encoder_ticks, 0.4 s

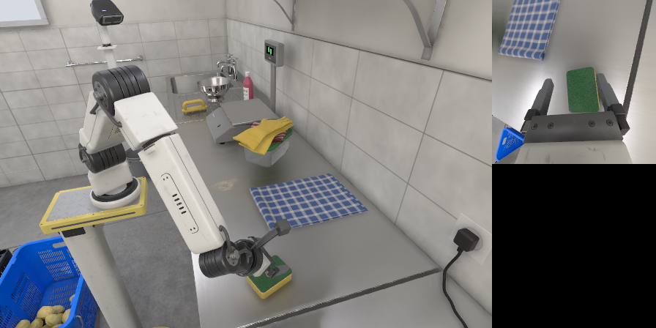R joints 59 44 100 -115 -59 -120, 476 -322 990, 67 40 -62, 33 -92 -23, 68. Camera 320 -734 1501, 21 83 -52, 96 -27 -4
2719,2546,3191,744,1372,680,68

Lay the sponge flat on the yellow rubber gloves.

2723,2547,3182,736,1374,673,68
